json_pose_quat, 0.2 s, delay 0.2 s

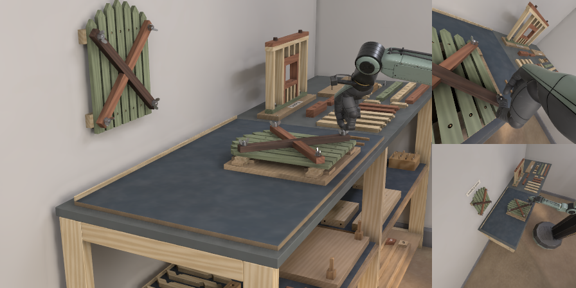R 498 -241 90, -1 0 -100, 22 -98 -1, 5, tips 22 39 129, 24 74 131, 8 52 90, -13 48 80. Base. Camera 725 1496 580, 9 -95 -29, -100 -8 -2
{"arm": {"position": [0.498, -0.241, 0.090], "rotation": [0.003, -0.994, -0.109, 0.004], "gripper": 0.005, "thumb": [0.022, 0.039, 0.129], "index": [0.024, 0.074, 0.131], "middle": [0.008, 0.052, 0.090], "ring": [-0.013, 0.048, 0.080]}, "base": [0.000, 0.000, 0.000]}

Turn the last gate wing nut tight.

{"arm": {"position": [0.500, -0.242, 0.094], "rotation": [0.000, -0.941, -0.339, 0.000], "index": [0.023, 0.074, 0.131], "middle": [0.008, 0.052, 0.089], "ring": [-0.013, 0.048, 0.079]}}
